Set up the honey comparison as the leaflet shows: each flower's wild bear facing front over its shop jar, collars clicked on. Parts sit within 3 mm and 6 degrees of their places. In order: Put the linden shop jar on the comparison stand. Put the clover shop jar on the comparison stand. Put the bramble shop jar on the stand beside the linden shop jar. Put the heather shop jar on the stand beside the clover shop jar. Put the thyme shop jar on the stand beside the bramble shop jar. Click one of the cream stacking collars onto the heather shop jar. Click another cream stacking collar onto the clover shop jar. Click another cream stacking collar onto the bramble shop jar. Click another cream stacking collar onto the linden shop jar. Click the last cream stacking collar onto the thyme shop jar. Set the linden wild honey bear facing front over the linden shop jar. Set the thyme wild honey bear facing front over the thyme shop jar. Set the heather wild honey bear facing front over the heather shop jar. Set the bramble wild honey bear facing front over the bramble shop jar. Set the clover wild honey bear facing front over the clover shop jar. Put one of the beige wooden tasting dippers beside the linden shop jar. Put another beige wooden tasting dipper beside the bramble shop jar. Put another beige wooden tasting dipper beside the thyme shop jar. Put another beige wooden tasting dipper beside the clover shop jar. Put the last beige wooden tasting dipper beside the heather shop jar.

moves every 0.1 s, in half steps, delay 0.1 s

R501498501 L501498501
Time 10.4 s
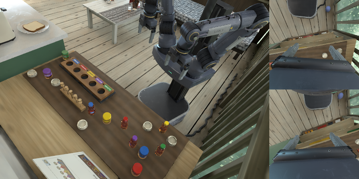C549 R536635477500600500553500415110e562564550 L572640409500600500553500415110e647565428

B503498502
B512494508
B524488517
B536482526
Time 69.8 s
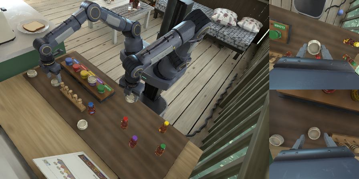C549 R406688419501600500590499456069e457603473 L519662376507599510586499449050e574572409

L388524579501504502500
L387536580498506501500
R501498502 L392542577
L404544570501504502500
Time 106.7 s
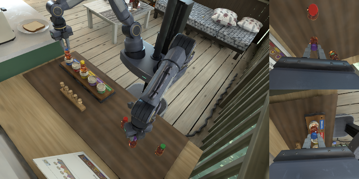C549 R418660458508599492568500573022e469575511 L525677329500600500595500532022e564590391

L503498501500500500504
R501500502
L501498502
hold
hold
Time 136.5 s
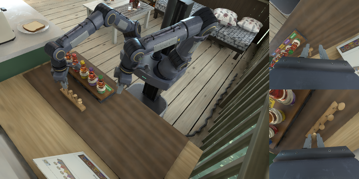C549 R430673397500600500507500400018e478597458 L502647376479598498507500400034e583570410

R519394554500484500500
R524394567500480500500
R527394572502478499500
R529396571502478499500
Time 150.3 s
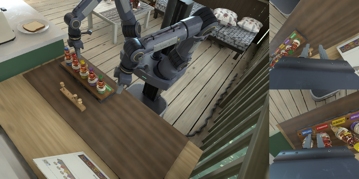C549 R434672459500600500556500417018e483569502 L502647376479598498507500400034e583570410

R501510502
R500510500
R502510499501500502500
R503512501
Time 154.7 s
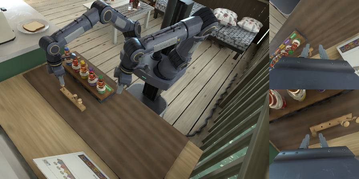C549 R423673404500600500556500417034e473597462 L502647376479598498507500400034e583570410

R503530501
R501524502
R501516502
R501508502
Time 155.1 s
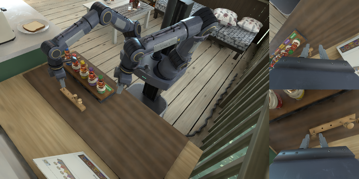C549 R423679403500600500556500417034e473598461 L502647376479598498507500400034e583570410

hold
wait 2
R501498502500500500479
R501500502
hold
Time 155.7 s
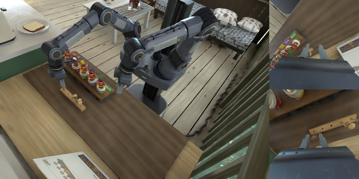C549 R423680403500600500556500417034e472599461 L502647376479598498507500400034e583570410

hold
hold
hold
R501498502500500500493
R501498502500500500504
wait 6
R501480502
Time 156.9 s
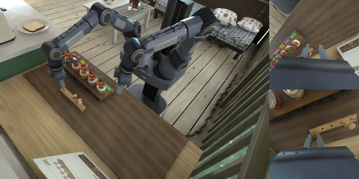C549 R423680403500600500556500417018e472599460 L502647376479598498507500400034e583570410

R502458503
R500428509
R500408521
R499396547
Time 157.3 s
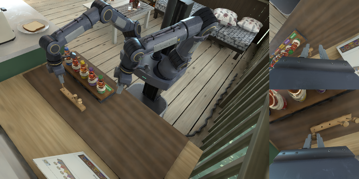C549 R423673404500600500556500417018e473596462 L502647376479598498507500400034e583570410

R497392575
R496394594
R495394601
R496398603
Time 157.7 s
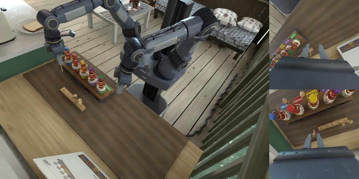C549 R422648420500600500556500417018e476583474 L502647376479598498507500400034e583570410

R495406606
R495436606
R496468603
R494488604
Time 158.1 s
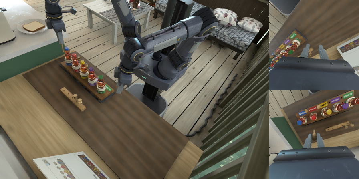C549 R421633441500600500556500417018e480573491 L502647376479598498507500400034e583570410

R496496603
R496502603
R496510599
R497534584
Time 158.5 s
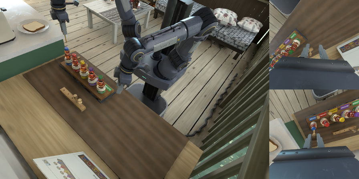C549 R420632462500600500556500417018e483568506 L502647376479598498507500400034e583570410

R499558563
R500578532
R500588512e489506481
R502596503
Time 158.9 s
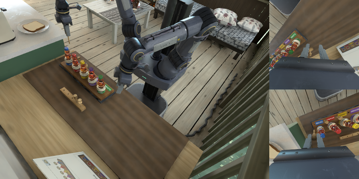C549 R419645473500600500556500417018e484567513 L502647376479598498507500400034e582570410

R503592501
R503590501
R503582501
R503556501
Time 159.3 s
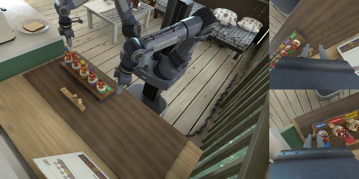C549 R419665473500600501556500417018e480569507 L502647376479598498507500400034e583570410

R503530501
R502510499
hold
R501498502
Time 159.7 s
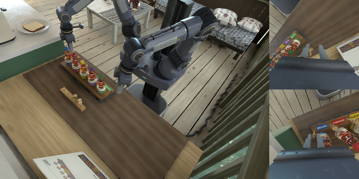C549 R419671473500600500556500417018e478571505 L502647376479598498507500400034e583570410

hold
hold
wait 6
R503500501
R503504501
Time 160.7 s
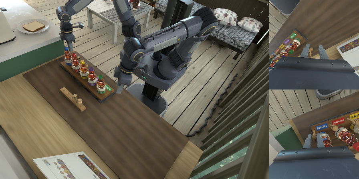C549 R419671473500600500556500417018e478571505 L502647376479598498507500400034e583570410

R504508500
R503510501
R503510501
R503510501
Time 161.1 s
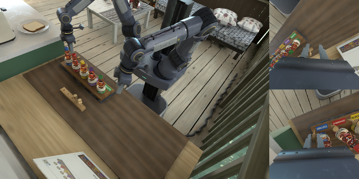C549 R419673473500600500556500417018e477571504 L502647376479598498507500400034e583570410

R502510499
R500510500
R501510502
R503510501
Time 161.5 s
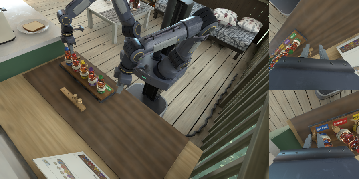C549 R419675472500600500556500417018e476572503 L502647376479598498507500400034e583570410

R503508501
R503506501
R503502501500500500513
hold
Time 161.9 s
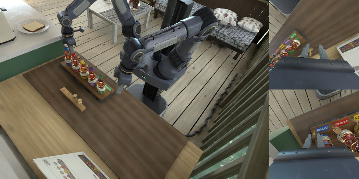C549 R420677473500600500556500417018e476572502 L502647376479598498507500400034e583570410

R500500500
hold
hold
hold
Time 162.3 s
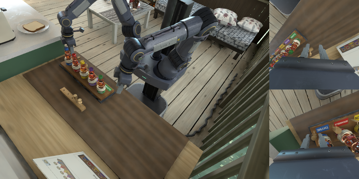C549 R419677472500600500556500417031e475572502 L502647376479598498507500400034e583570410

hold
hold
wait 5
R503480501 L491498500
R504458503 L478500501
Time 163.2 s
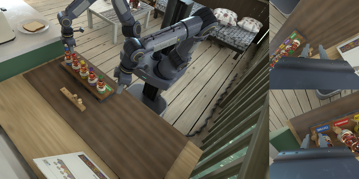C549 R419677472500600500556500417031e475572502 L502647376479598498507500400034e583570410

R507430505 L449500503501500497500
R513408511500500500529 L424500504502500495500
R528396525 L405500503501500493500
R543400540 L402504502
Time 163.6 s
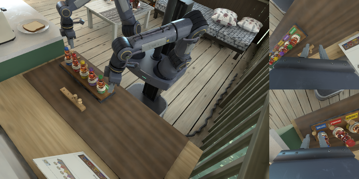C549 R421664473500600500556500417031e481569508 L492647376481598499507500400034e573573408

R547420542 L403518504500500496500
R540448535 L405538503500500496500
R525474520 L400566501499500494500
R512494509 L404584501500500496500
